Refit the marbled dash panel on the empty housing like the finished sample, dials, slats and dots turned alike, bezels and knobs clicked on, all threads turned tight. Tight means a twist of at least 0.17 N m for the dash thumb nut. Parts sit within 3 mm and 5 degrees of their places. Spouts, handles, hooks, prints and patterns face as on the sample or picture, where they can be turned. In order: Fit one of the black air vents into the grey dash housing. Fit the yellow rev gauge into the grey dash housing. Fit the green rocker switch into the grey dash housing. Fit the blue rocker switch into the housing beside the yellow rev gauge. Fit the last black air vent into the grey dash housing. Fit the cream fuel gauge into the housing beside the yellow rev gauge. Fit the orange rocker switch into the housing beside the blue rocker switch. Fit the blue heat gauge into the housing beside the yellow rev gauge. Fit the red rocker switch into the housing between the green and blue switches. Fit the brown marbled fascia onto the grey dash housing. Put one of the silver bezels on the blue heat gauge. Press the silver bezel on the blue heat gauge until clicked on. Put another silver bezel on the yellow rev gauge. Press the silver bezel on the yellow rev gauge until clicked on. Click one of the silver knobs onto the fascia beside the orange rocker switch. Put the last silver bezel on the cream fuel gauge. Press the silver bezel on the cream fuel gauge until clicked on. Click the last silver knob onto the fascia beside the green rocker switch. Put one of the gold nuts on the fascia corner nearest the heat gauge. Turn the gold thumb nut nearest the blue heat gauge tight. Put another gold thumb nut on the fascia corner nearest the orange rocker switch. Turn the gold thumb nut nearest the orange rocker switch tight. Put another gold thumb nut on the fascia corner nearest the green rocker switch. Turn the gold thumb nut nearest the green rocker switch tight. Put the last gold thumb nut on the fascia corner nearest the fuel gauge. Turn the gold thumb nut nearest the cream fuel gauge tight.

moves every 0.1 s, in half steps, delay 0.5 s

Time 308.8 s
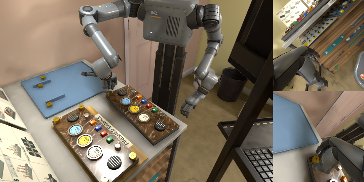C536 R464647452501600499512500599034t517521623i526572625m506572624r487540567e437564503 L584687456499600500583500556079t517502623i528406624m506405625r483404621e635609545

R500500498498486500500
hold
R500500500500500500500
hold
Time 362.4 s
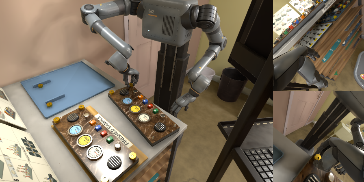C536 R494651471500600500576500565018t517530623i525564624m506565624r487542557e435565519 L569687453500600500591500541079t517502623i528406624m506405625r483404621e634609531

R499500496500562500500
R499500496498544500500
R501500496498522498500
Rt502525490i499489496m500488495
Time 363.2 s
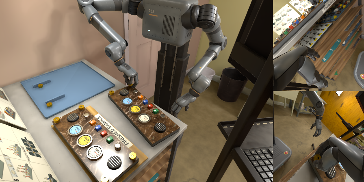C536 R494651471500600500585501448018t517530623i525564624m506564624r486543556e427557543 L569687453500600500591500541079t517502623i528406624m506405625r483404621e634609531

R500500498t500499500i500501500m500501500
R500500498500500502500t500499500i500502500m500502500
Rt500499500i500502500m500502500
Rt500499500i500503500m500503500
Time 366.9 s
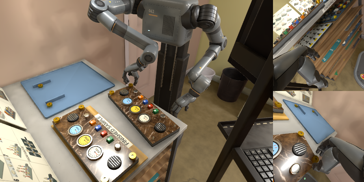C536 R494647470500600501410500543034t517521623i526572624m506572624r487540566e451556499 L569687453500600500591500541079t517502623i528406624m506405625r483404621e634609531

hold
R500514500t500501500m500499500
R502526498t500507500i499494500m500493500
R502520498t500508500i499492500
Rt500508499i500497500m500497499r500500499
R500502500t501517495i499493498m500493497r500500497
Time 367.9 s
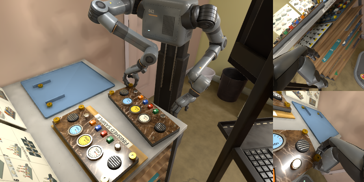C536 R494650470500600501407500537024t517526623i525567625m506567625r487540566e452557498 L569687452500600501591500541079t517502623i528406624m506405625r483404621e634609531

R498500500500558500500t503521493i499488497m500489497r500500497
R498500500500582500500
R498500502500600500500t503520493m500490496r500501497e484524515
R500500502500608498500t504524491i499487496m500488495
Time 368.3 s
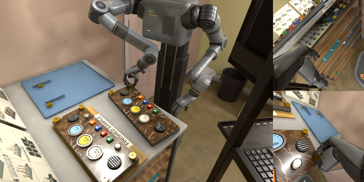C536 R494651470500600500408500538019t517531622i525566624m506565623r487540563e452557498 L569687453500600501591500541079t517502623i528406624m506405625r483404621e634609531

R500500502500610498500t504527489i499485495m500487494r500501498e471514528
R500500502500610498500t504528489r500501498
R500500502500608500500
R502500502500608500500r500501499e455502556
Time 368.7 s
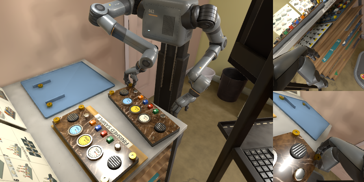C536 R494651470500600500431500573019t516530623i525566624m506565624r487541560e451562499 L569687453500600500591500541079t517502623i528406624m506405625r483404621e634609531

R502500502500608500500
R502500502500608498500
R504500501500608498500e456492578 L502500500
R504500501500610500500
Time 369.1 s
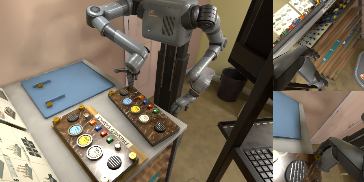C536 R494651470500600500506500600018t517530623i525566624m506564624r487542557e445565505 L569687452500600501591500541079t517502623i528406624m506405625r483404621e634609531

R504500501498608500500e469472577
R502500498498596500500
R502500498498584500500
R503500497498576500500
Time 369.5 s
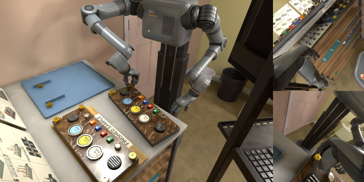C536 R494651470500600500577500564018t517530623i525566624m506564623r486543556e435566519 L569687452500600501591500541079t517502623i528406624m506405625r483404621e634609531

R503500497498562498500
R505498497498546498500
R505498497500524500500e497504514
hold
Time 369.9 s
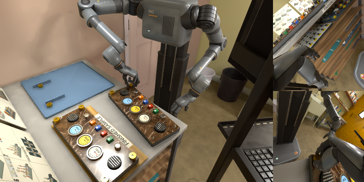C536 R494651471499600500600501492018t517530623i525566624m506563623r486543556e428560535 L569687453500600500591500541079t517502623i528406624m506405625r483404621e635609531

Rt503526490i499487496m500490496
R501500496498500500500t503529488i499485495m500489495 L500500500
hold
hold
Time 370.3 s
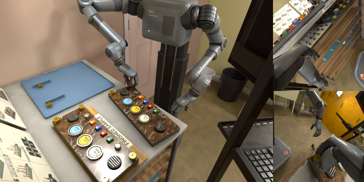C536 R494651471500600500585500448018t517530623i525565624m506563623r486543556e427558543 L569687453500600500591500541079t517502623i528406624m506405625r483404621e635609531

Rt502519493i499490497m500492497
Rt500505499i500498499m500498499
Rt500499500i500501500m500501500
R500500498t500499500i500502500m500502500
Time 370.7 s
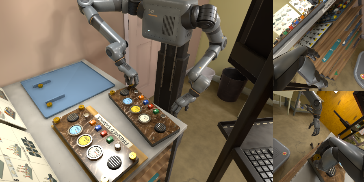C536 R495651471500600500584500445018t517530623i525565624m506563623r486543556e426558543 L569687453500600500591500541079t517502623i528406624m506405625r483404621e634609531

Rt500499500i500502500m500502500
Rt500499500i500503500m500503500
Rt500495500i500505500m500505500r500499503
Rt500494500i500503501m500505501r500498506
Rr500497507
Rt500498500r500499506
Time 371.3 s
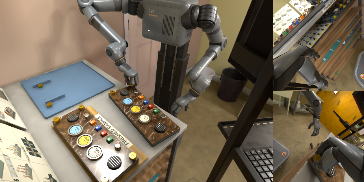C536 R495651471500600500584500445023t517527623i525567624m506565624r486543556e426558544 L569687453500600500591500541079t517502623i528406624m506405625r483404621e634609531

Rm500501500r500500504
R500494500t500501500i500501500r500500503
R500486500500496500500m500501500
R500480500500488500500
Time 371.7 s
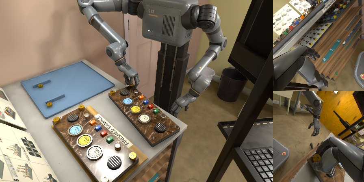C536 R495651471500600500584500445033t517522623i526572625m506570624r487541560e426558543 L569687453500600501591500541079t517502623i528406624m506405625r483404621e634609531

R498482500500476500500
R498490500502456502500e507488469
R500498498502438502500e505522470
R502500500500426500500
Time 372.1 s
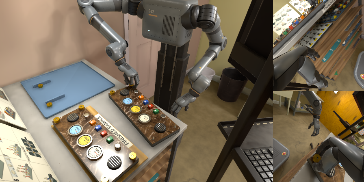C536 R495650471500600500584500445034t517521623i526572625m506572624r487540566e426558543 L569687453500600501591500541079t517502623i528406624m506405625r483404621e634609531

R500500500500414498500
R500498500502404500500
R500498500502398500500e530522423
R500500498500396500500
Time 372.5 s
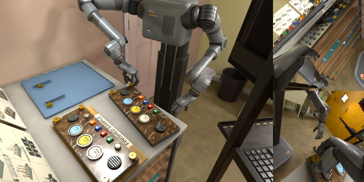C536 R494647471499600500594501467034t517522623i526572625m506572625r487540566e427554540 L569687453500600500591500541079t517502623i528406624m506405625r483404621e634609531

R500502498500396502500e542512421
R498502500500398502500
R498500500500398502500e545502434
R498500500499396504500e547482437
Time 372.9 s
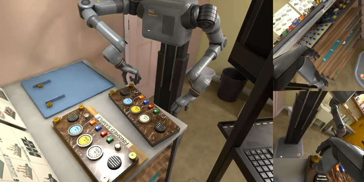C536 R494647471500600500595500532034t517522623i526572625m506572625r487540566e430562530 L569687453500600500591500541079t517502623i528406624m506405625r483404621e634609531

R498502500499396504500e548474441
R500502498499398504500
R500500498500398502500
R500500500500398502500e526484475
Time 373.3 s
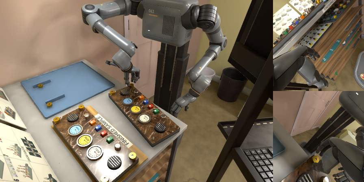C536 R494647471502600500547499589034t517522623i526572625m506572625r487540566e438565514 L569687453500600501591500541079t517502623i528406624m506405625r483404621e634609531

R500500500498398502500
R502500500498404502500
R502500500500424500500
R500500500500448500500e505480497
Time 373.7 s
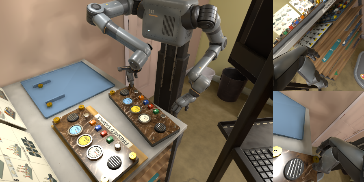C536 R494647470501600500472500596034t517522623i526572625m506572625r487540566e447561502 L569687452500600501591500541079t517502623i528406624m506405625r483404621e634609531

R500500500500472500500
R500498500500488500500
R500500500
hold
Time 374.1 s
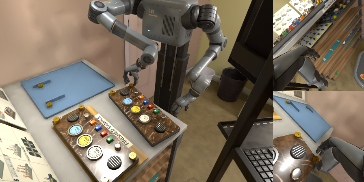C536 R494647470500600500415500553034t517522623i526572625m506572625r487540566e451558499 L569687453500600501591500541079t517502623i528406624m506405625r483404621e634609531

hold
R502514500i500497499m500499500
R504526499t500506500i499493499m500493500
R504520499t500510500i499494500m500490500
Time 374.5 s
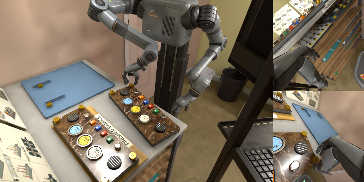C536 R494647470500600501407500536034t517522623i526572625m506572625r487540566e452555498 L569687453500600501591500541079t517502623i528406624m506405625r483404621e634609531

Rm500495500
R502500500t500503500i500501500m500500499
R502500500498502500500t500503499i500497499m500496498
R500502500500508500500t501515495i499490497m500489496r500501498
R500500500500518500500t502520493i499487497m500487496r500500497
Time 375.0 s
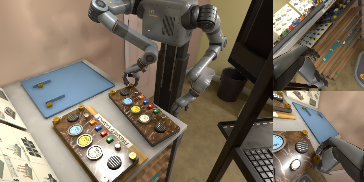C536 R495650470500600501407500536030t517523623i526569624m506570625r487540566e452556498 L569687453500600500591500541079t517502623i528406624m506405625r483404621e634609531

R500500500500538500500
R500500500500558500500t502520493m500488496r500500497
R500500500500578500500r500500497
R500500500500594500500t502521492i499488496m500488495r500500497e490522510
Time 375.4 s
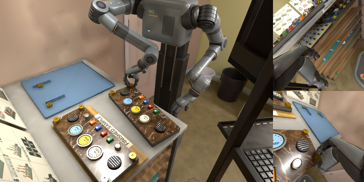C536 R495651470500600500407500536022t517529624i525568625m506567624r487540566e453557497 L569687453500600500591500541079t517502623i528406624m506405625r483404621e634609531

R500500500500600498500t502521493r500500497
R500500502500600498500t503524491i499487495m500486494
R502500502500600498500t503527489i499485495m500485494r500501497e468516534
R502500500500602500500t503528488
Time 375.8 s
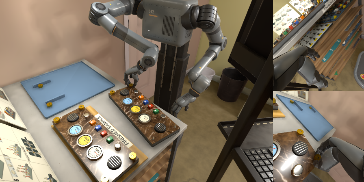C536 R495651470500600500420500560018t517530623i525565625m506565624r487540563e452560498 L569687453500600500591500541079t517502623i528406624m506405625r483404621e634609531

R502500500500602500500e459502548
R502500500500600500500i499485495r500501499
R502500500500600498500e455498564
R502500500500600498500
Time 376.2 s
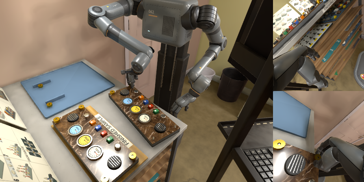C536 R495651470500600500480500598018t517530623i525565624m506564624r487540559e448565502 L569687452500600501591500541079t517502623i528406624m506405625r483404621e634609531

R502500498500600500500t503527490r500501500e459486573
R502500498498600500500
R502500498498602500500t502526490i499486496m500486494
R503500497500598500500e475466564
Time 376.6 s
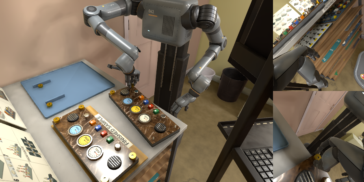C536 R495651470499600500553500585017t517531623i525565624m506564624r487541557e440566512 L569687453500600501591500541079t517502623i528406624m506405625r483404621e634609531

R503500497500578500500t502525491i499487496m500488495
R501500496498556500500t501524491
R501500494498530498500i499488496
R501500496t501523491m500489495
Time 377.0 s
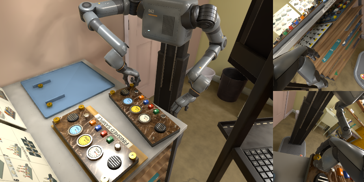C536 R495651471500600500597500526018t518530623i525565624m506564624r486543557e431564527 L569687453500600500591500541079t517502623i528406624m506405625r483404621e634609531

Rt501523492
hold
Rt501518494i499491497m500491496
Rt500506498i500497499m500497499
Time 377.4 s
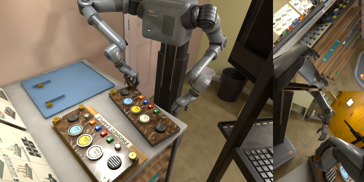C536 R495651471499600500595501468018t518530623i525565624m506563624r486543557e427558538 L569687453500600500591500541079t517502623i528406624m506405625r483404621e634609531

Rt500499500i500501500m500501500
R500500498t500499500i500501500m500501500
Rt500499500i500502500m500502500
Rt500499500i500502500m500503500
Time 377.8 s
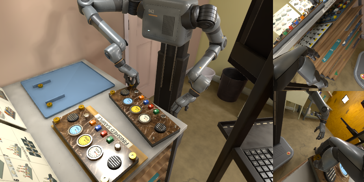C536 R495651471500600500593499464018t517529623i525564624m506563624r486543557e427558539 L569687453500600500591500541079t517502623i528406624m506405625r483404621e634609531

Rt500495500i501506500m500507500r500499501
Rt499494500i501506500r500499505
Ri500503500r500498506
Rt499498500r500498506
Rr500499505
R500494500
R500488500r500500502
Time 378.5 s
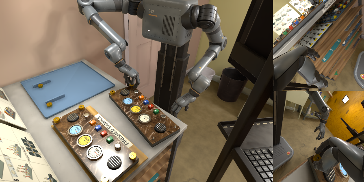C536 R495651471500600500593500464026t518525623i526569624m506568625r486543557e427558539 L569687453500600501591500541079t517502623i528406624m506405625r483404621e634609531

R502482498500492500500r500500501
R502482498500476502500r500500501
R500490498502448502500
R500496498502420500500
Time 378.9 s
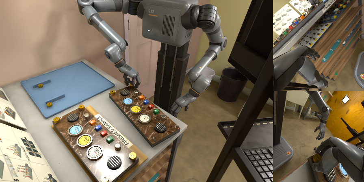C536 R495651471500600500593500464035t517521623i526572624m506572625r487540564e427558539 L569687453500600501591500541079t517502623i528406624m506405625r483404621e634609531

R500498498500406498500e521526435
R500500500500404500500
R500500500502404500500
R502500500502406500500e539514425
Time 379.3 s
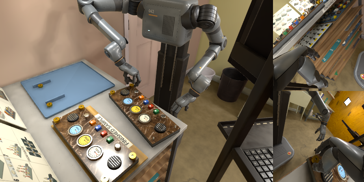C536 R496648471500600499596500472034t516521623i526572624m506572625r487540566e427557538 L569687453500600500591500541079t517502623i528406624m506405625r483404621e634609531

R500500500500406502500
R498500500500404502500
R500500500500404502500e544500440
R500502500500408502500
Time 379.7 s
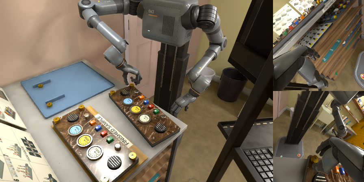C536 R495647470500600499594500535034t516521623i526572624m506572625r487540567e431562526 L569687452500600501591500541079t517502623i528406624m506405625r483404621e634609531

R500500498500424502500
R500500500500442502500e525490473
R498500500500466502500
hold
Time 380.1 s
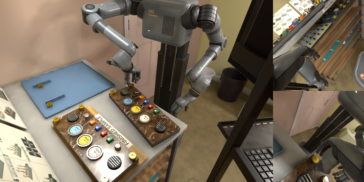C536 R495647470501600500549500587034t516521623i526572624m506572625r487540567e439564512 L569687453500600500591500541079t517502623i528406624m506405625r483404621e634609531

R500500500500498500500
hold
hold
R500514500t500505500i500495500m500494500
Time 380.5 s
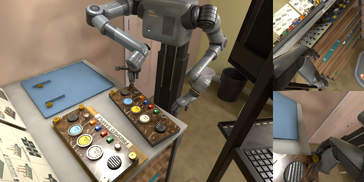C536 R496647470501600500493500600034t516521623i526572624m506572625r487540567e446563503 L569687453500600501591500541079t517502623i528406624m506405625r483404621e634609531

R500524500t500511500i499490500m500489500
R500520500t501504500i500499500m500498500
Rt501513497i500495499m500495498r500500498
Rt503522492i499490496m500491495r500500497
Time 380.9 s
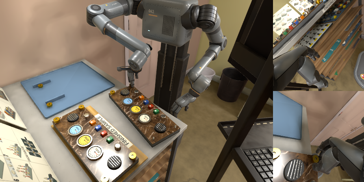C536 R495647470500600500487500599034t516521623i526572624m506572625r487540567e447563503 L569687453500600501591500541079t517502623i528406624m506405625r483404621e634609531

Rt503528489i499485495m500487494
R500500500500508500500r500500497
R500500500500518500500t504526490i499484495m500487495r500500497
R500500502500538500500r500500497
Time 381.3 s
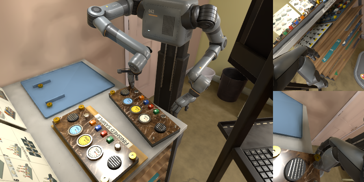C536 R495651470500600500488500599023t517528623i525568625m506566625r487540567e448565502 L569687453500600500591500541079t517502623i528406624m506405625r483404621e634609531

R500500502500558500500r500500497
R500500502500582500500t504527489r500500497e467502538
R500500502500598500500
R500500502500606498500r500501498e453500565
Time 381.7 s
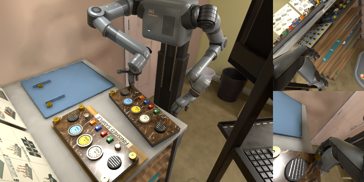C536 R495651470500600500492500600018t516531622i525566624m506564623r487540563e448565502 L569687452500600501591500541079t517502623i528406624m506405625r483404621e634609531

R502500502500606498500
R502500500500606500500e456488576
R504500501500608500500r500501499
R504500501498608500500e469472577
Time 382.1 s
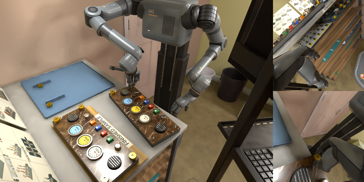C536 R495651470499600500540500592018t516531622i525566624m506564623r487540559e443566508 L569687452500600501591500541079t517502623i528406624m506405625r483404621e634609531

R504500499498602500500
R504500499498582498500
R505500497498556498500e491478531
R505500497498528498500
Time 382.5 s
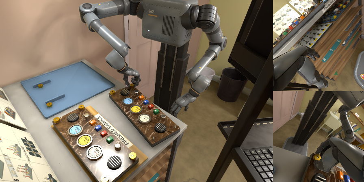C536 R495651470499600500594501535017t516531622i525566624m506563623r487541558e433565523 L569687453500600501591500541079t517502623i528406624m506405625r483404621e634609531

R505500497500510500500
hold
hold
Rt503521493i499489497m500491497r500501500
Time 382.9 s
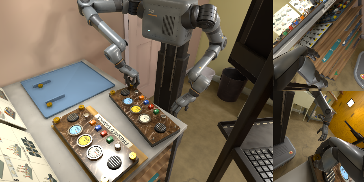C536 R495651471500600500595500469018t516530623i525565624m506563623r487542557e428559537 L569687453500600500591500541079t517502623i528406624m506405625r483404621e634609531

R500500498t501507498i500496499m500497499r500501500
Rt500499500i500501500m500501500r500499500
Rt500499500i500501500r500499500
Rt500499500i500502500m500502500
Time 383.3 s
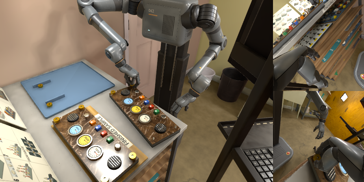C536 R496651471500600500592500461018t516530623i525566624m506563623r487542557e427557539 L569687453500600500591500541079t517502623i528406624m506405625r483404621e634608531

Rt500498500i500502500m500502500
Rt500494500i500505500m500505500r500500502
Rt500494500m500505500r500499505
Rm500504500r500499505
Rt501498501i500500501m500503501r500499506
Rr500499505
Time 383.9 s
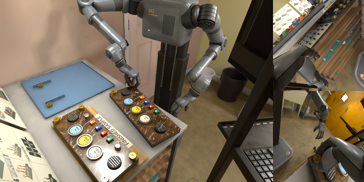C536 R496651470500600500592500461023t516528623i525568624m506565624r487542557e427557539 L569687453500600500591500541079t517502623i528406624m506405625r483404621e634608531

R500494500i500499500
R500488500500498500500r500500502
R498484500500490500500
R498482500500476500500i500501500
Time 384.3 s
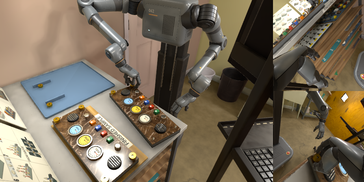C536 R496651470500600500592500461033t516522623i526572624m506571624r487541562e427557538 L569687453500600501591500541079t517502623i528406624m506405625r483404621e634608531

R498488500500448500500
R500496500500424500500
R502498498500424500500
R502498498500440500500
